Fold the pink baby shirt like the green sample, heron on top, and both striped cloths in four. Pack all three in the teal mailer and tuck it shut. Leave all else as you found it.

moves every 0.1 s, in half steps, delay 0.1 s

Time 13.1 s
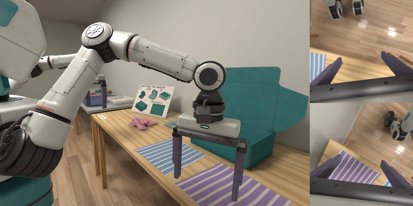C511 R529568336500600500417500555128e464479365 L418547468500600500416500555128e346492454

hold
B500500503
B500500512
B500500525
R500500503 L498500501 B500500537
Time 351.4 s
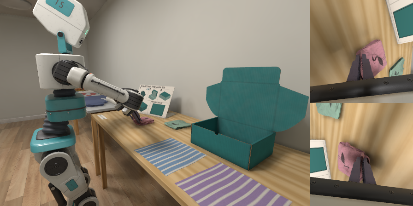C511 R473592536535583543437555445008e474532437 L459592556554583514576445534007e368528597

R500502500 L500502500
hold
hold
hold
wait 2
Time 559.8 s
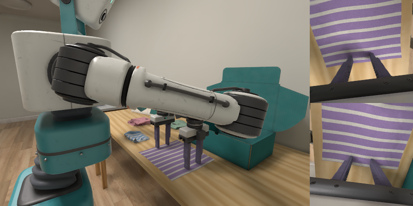C511 R540597402500600500584500554056e542519327 L511598448500600500416500445056e445533484

R500510500 L500510500
R500508500 L500508500
R500500500 L500500500
hold
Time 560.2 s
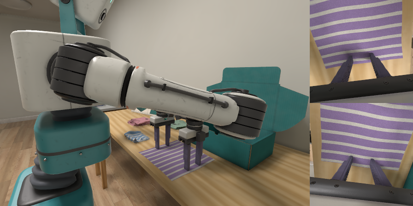C511 R540598402500600500584500554056e542520328 L511598448500600500416500446056e445533484

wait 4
R500502500 L500502500
hold
R500504500 L500504500
R500506500
R500506500498500501492 L500506500500500500492
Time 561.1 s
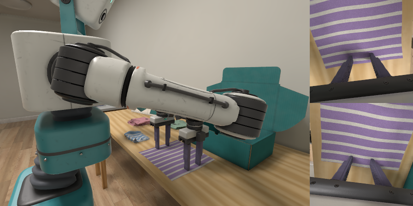C511 R540598402500600500584500554056e542520328 L511598448500600500416500446056e445533484

hold
hold
hold
L500504500
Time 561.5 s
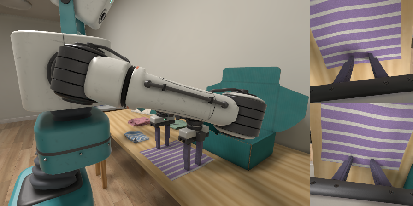C511 R540598402500600500584500554048e542520328 L511598448500600500416500446048e445533484

hold
R500506500500500500495 L500506500500500500496
hold
hold
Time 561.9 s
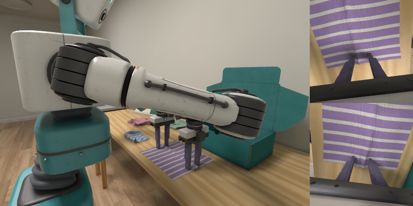C511 R540598402500600500584500554043e542520328 L511598448500600500416500446044e445533484

L501504502
R500508500500500500494 L501504502500500500493
L500506500
R499506498
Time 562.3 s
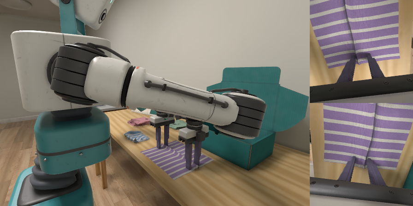C511 R540598402500600500584500554038e542520328 L511598448500600500416500446037e445533484

hold
R502506499500500500494 L500504500498500501495
hold
R502508499 L500506500
L500506500
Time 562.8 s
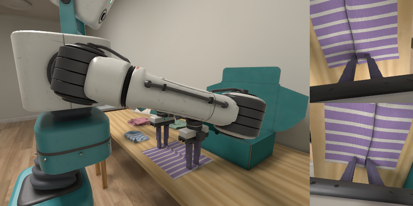C511 R540598402500600500584500554032e542520328 L511598448500600499416500446032e445533484

R502506499500500500494 L500506500500500500494
hold
R500508500
hold
R502508499498500501495 L500506500500500500494
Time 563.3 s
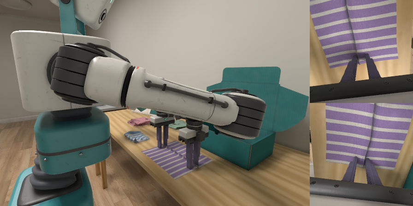C511 R540598402500600500584500554026e542520328 L511598448500600500416500446027e445533484

hold
hold
hold
R499506498500500500494 L500506500500500500494
R499508498
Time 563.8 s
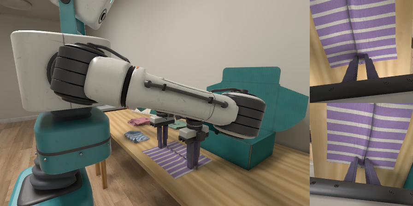C511 R540598402500600500584500554016e542520328 L511598448500600500416500446016e445533484

hold
L501504502
R500510500500500500494 L501504502498500501495
hold
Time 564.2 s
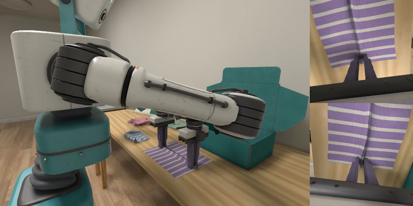C511 R540598402500600500584500554009e542520328 L511598448500600499416500446010e445533484

L500506500
R500508497
R500508497498500501497 L500506500500500500497
hold
R500510500500500500505 L500504500
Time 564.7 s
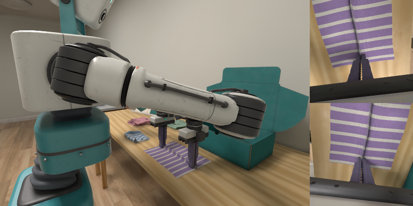C511 R540598402500600499584500554003e542520328 L511598448500600500416500446005e445533484

hold
R500508500500500500495 L500506500500500500495
hold
hold
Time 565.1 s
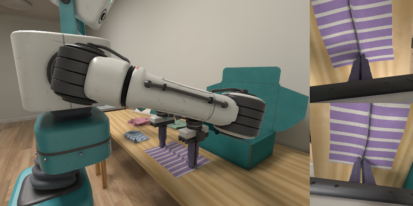C511 R540598402501600500584500554006e542520328 L511598448500600500416500446003e445533484

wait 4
L500504500
hold
hold
R500500497 L501494502
R500486497501498502500 L501482502
R503462500 L501460502500498500500
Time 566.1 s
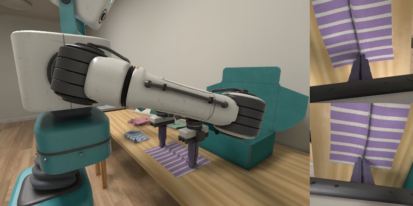C511 R540598402500600499584500554002e542520328 L511598448500600500416500446003e445533484

R504440502 L503440503
R508434504498500501500 L508434506
R512436505 L512436508
R519440513 L519440513
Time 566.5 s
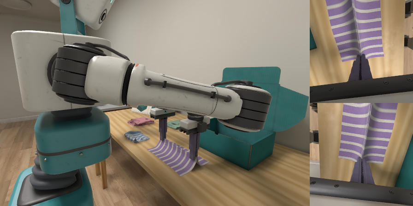C511 R542585403500600500584500555002e544513328 L512585448501600499416500445003e447526486

R527444517 L525444518
R537452524 L533452525e524456498
R544462529 L542462530e527452496
R549476532 L550474536
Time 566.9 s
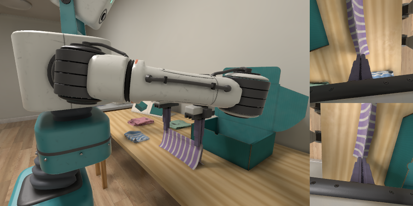C511 R548573407499600500583501555002e544508333 L519573453500600499416500445003e453517485

R551486534 L550486536
R540494527 L538496528
R525500515 L522500518
R512502505 L509502508
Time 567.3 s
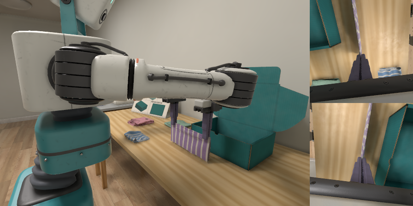C511 R558570413499600500584501555002e543506340 L528570459500600499416499445003e457514482

L503502503
L501502502501500502500
hold
hold
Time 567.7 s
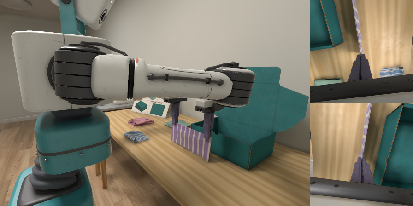C511 R559571414499600500583501555002e543506340 L529570460500600500416499445003e458513481

R500500500 L498500501
hold
R495502497502500496500 L493502498502500496500
R488504492505502491500 L485506491506500492500
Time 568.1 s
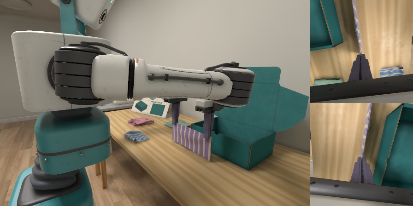C511 R559571414500600500584500555002e543506339 L529570460500600500416500445003e457514482

R472508482510502484500 L471512480511500486500
R459512472514500479500 L456516471515500480500
R451518465514500479500 L449520466514500479500
R447526463513500481500 L448526465515500480500
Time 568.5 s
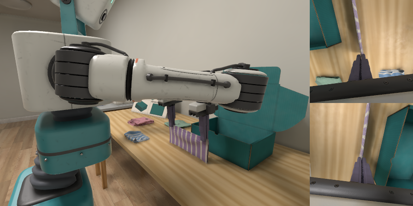C511 R552573409514599509583484554002e544508327 L521573455513599509417516446003e448518488

R451532465513500481500 L449532466513500481500
R452536467513500481500 L451536468513500481500
R453540468512500483500 L455540470512500483500
R456544469510500484500 L456542471511500486500
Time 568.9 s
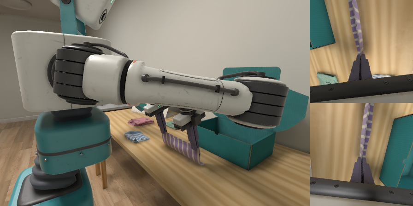C511 R542579403527595518580468551002e544512319 L512579448527595518421532448003e442523491

R456544469509500485500 L455544470510500487500
R455544470508500488500 L455544470508500488500
R453542468505500491500 L453544468506500492500
R453540468503500495500 L453540468505500496500
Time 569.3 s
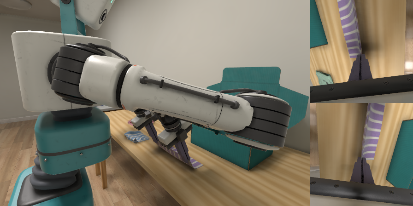C511 R531588396537590525575456549002e542519314 L502588442538589524425545451003e437530490

R464528475 L464528475502500499500
R477514485 L477514485
R489506493 L489506493
hold
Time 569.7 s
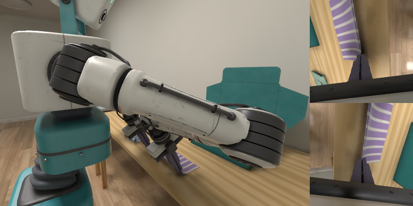C511 R523595391539588526574453548002e540525312 L494595437540588526426547452003e436536488

L500500500
hold
R500500500500500500525 L501498502500500500525
R503496500499500498500 L503494503
R502490499499500498536 L501490502500500500535e508484504
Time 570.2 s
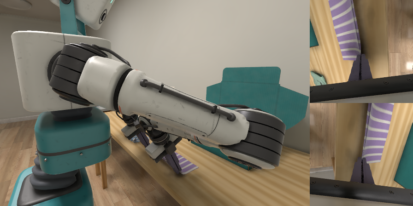C511 R523595391539588526574453548002e540525312 L493595437539588526426547452003e436536488

R487484490497500503500 L487484490498500504500e518474506
R472480482494500508525 L472480479494500508521e519472505
R476474483492500512500 L475476482492500512500e514474507
R485470491490500516500 L485470491490500516500
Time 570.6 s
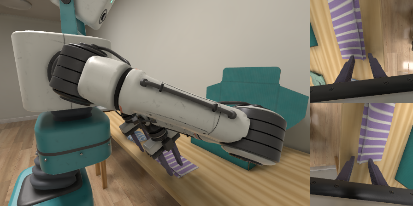C511 R519590388535591522576459550044e540523313 L489590434535591522424541450045e439530489

R496466498487500519500 L493466501488500520500
R500464503484500521506e513462510 L498464507486500521506
R502470506487500519500e510464512 L502470506488500517500
R504478505493500514500e504480505 L504478505490500513500
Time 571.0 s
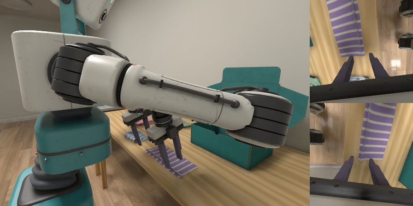C511 R519583388521597513581476553050e543515315 L489583434521597514419525447051e440524491

R503488503 L503488503
R501496502498500501500
R500500500
hold
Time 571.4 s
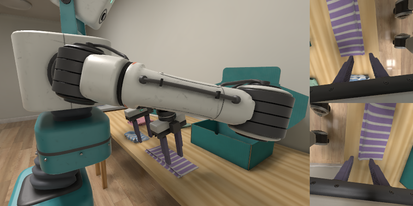C511 R519581389518598511582479554050e543515315 L489581435518598511418521447051e439523492

R500500500500502500500 L501500502
R500500503500506503500 L499498506498498501500
R501498507501510504507 L499496514497494503500
R501494514501518507500 L496492527495490504500
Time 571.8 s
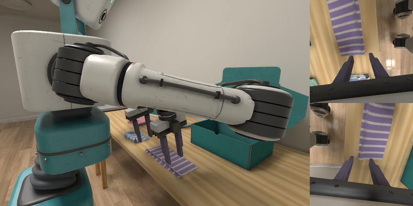C511 R519581389517598511584480550050e543515316 L489581436517598511419520445051e438523493

R502492522499526508511 L492490538494484505500
R502492524499530508500 L490490542494482505500
R503492523501530507508 L490490542494480505500
R502494522502530509500 L492488540494480505500
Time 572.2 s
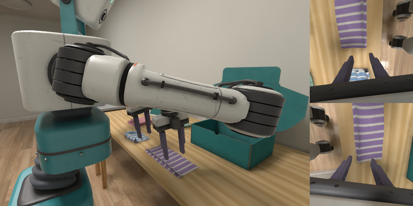C511 R520579394513599508593486533066e543515320 L487579444512599508425515435051e433521496

R501496523499530508504 L492490540494478505500
R501498523498530507500 L490492539495478504500
R501498523499532506504 L489494537495476504500
R501498523501532507500 L488494536495476504500
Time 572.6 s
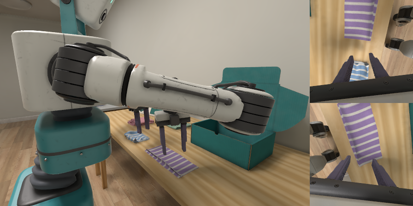C511 R520578399508600505599492507074e543517327 L485576454507600505439508421051e424519499

R499500524499532506504 L488494536497476503500
R499504524499532506500 L488494536497474503500
R496506524499532506505 L489496534495472504500
R498506523500532503500 L488496533495470504500
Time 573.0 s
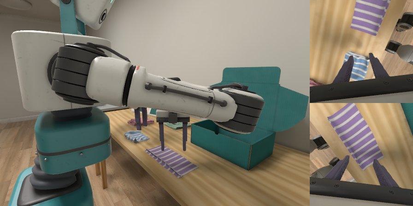C511 R520579405504600503598497482083e542518332 L483575461504600503456504411051e418517501

R498506523500532503500 L488496533497470503500
R497508525498532504500 L488496533498470504500
R496510524498532504500 L488496533498468504500
R498510523500532503500 L487496531498468501500
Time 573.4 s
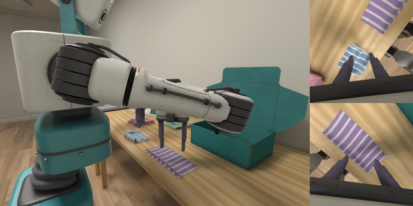C511 R519581410501600501591499458083e541520338 L480574469501600501478501402051e413516502

R498510520500532503507 L486496530498468501500
R495510519498528501500 L487498529498468501500
R497510518500526500500 L486500527500470503500
R497512518500526500500 L483500527501470502500
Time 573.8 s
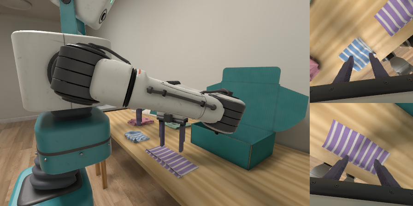C511 R519583414500600500579500439083e539522342 L477574475500600500502500400051e408515503

R497512518500526500500 L483498524500468500500
R495514517502526499500 L483500524500468500500
R497516515502526499500 L483500524500470500500
R496518514500522500500 L485500523500468500500
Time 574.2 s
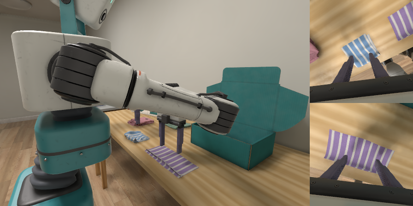C511 R518586418500600500565500424090e538525346 L473574481500600500527500404051e402514503

R496520511500518500500 L485500523500468500500
R498528507500516500500 L483500524500468500500
R498532504500512500500 L485500523500470500500
R500528503 L488500517500478500500
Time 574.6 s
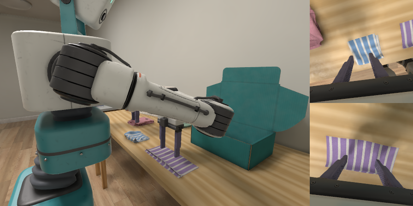C511 R517592420500600500555500417090e536528347 L470574486500600500549500413051e397513503

R500520500502502499500 L493500511500488500500
L497500505501494502500
R502502499
R501500502
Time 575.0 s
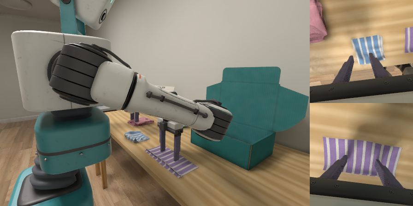C511 R517595420500600500554500416090e535529347 L469574487499600500555500416051e396512503

hold
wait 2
R500502500
R500504500
R500508500
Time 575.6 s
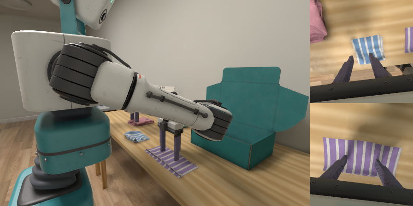C511 R517595420500600500554500416090e535529347 L469574488499600500555500416051e396512503

R500510500498500501500
R499510498
R499512498
R500512500
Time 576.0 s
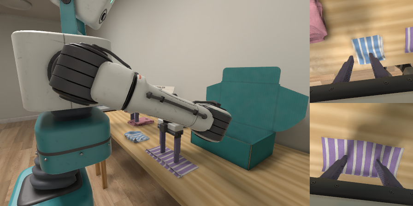C511 R517598420500600500554500416090e535530347 L469574487499600500555500416051e396512503

R500510500
R500508500
R500510500
R500500500
hold
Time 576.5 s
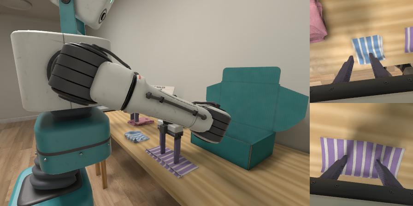C511 R517598420500600500554500416090e535530347 L469573487499600500555500416051e396512503

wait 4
R500502500
R500504500
R499508498
hold
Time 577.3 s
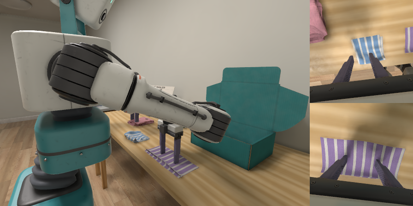C511 R517598420500600500554500416090e535530347 L469574487499600500555500416051e396512503

R500508497500500500490
R502508499500500500490
R500508500498500501490
hold
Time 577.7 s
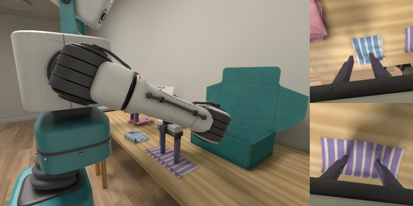C511 R517598420500600500555500416090e535530347 L469574487499600500555500416051e396512503

hold
R500506497500500500503
R500506497500500500494
hold
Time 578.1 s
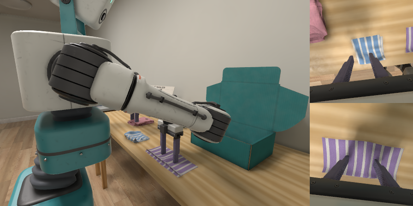C511 R517598420500600500555500416083e535530347 L469574487499600500555500416051e396512503

R499506498500500500490
R499508498500500500490
R500506497498500501490
R500508497498500501503
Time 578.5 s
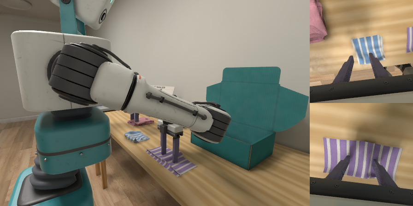C511 R517598420500600500555500416073e535530347 L469574487499600500555500416051e396512503

R500508500500500500494
R500506500500500500490
R499506498500500500490
R499508498500500500490
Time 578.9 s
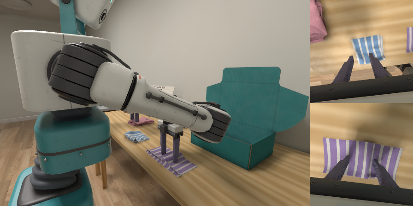C511 R517598420500600500555500416066e535530347 L469574487499600500555500416051e396512503

R499508498498500501503
hold
R502508499500500500493
R500508497500500500490
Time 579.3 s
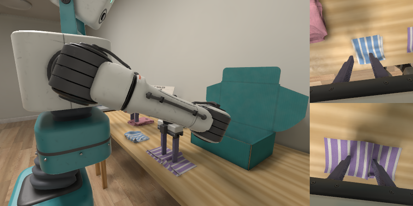C511 R517598420500600500555500416069e535530347 L469574487499600500555500416051e396512503

R500508497500500500490
hold
R500506500498502501503
hold
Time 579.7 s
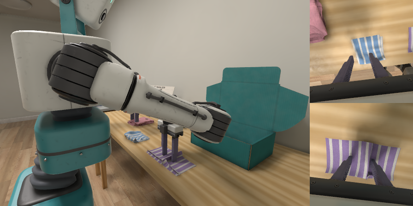C511 R517598420500600500554500416062e535530347 L469574487499600500555500416051e396512503

R500508500500500500490
R499508498500500500490
R500506497500500500490
hold
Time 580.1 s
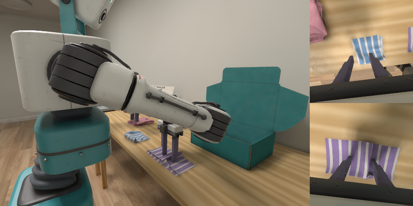C511 R517598420500600500554500416062e535530347 L469574487499600500555500416051e396512503

R499508498
R500508500500500500503
R500508500498500501494
R499508498498500501490
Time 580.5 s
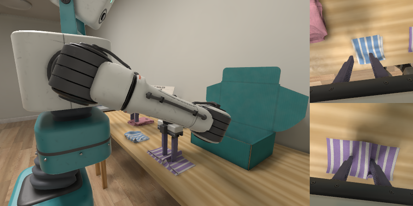C511 R517598420500600500554500416055e535530347 L469574487499600500555500416051e396512503

R499508498500500500490
R500506497500500500490
hold
R500508500500500500503
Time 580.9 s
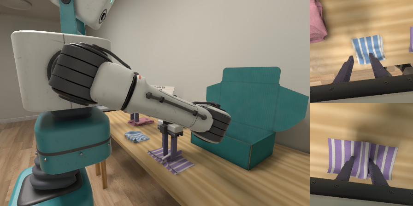C511 R517598420500600500554500416045e535530347 L469574487499600500555500416051e396512503

R500508500500500500494
R500506497498500501490
R500506497498500501490
R500506500500500500490
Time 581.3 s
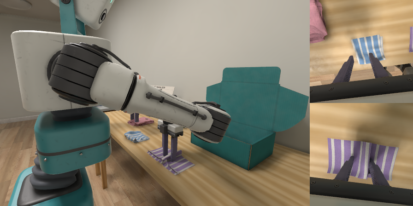C511 R517598420500600500554500416039e535530347 L469574487499600500555500416051e396512503

R499506498500500500503
hold
R500508497500500500490
R500508497500500500490
